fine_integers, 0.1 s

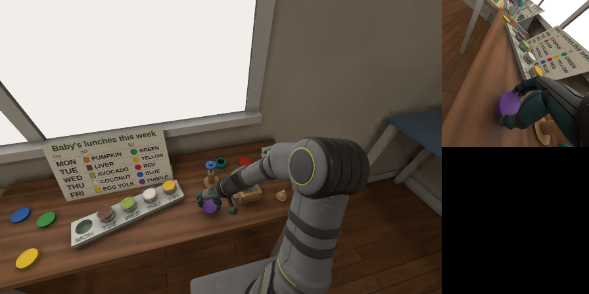R 400 87 36, 0 0 -100, 50 87 0, 49, tips 13 9 105, 21 70 105, 5 72 105. Base. Camera 20 139 698, 71 -17 -69, -24 -97 0
39964,8721,3616,-8049,-30355,-49,4907,1273,944,10488,2070,7023,10533,488,7199,10501,0,0,0

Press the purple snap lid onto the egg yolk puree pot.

42648,12328,6889,-8036,-30347,-72,3414,1677,5344,8881,1807,4753,10059,486,4776,9805,21,-21,1
